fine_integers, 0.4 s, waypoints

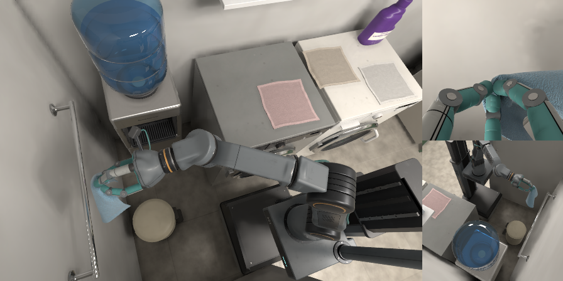R 714 -279 468, 98 1 -19, -19 0 -98, 0, tips 0 -7 147, 7 4 148, -7 5 147. Camera 565 -108 1057, -21 -32 -92, -95 31 11
71357,-27855,46847,-13516,13375,-11086,40,0,-710,14728,749,417,14763,-743,499,14714

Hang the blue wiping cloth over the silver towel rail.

82093,-27797,46584,-12835,12739,-11565,4630,0,2530,12378,-3055,-1701,11063,2859,-1700,11214
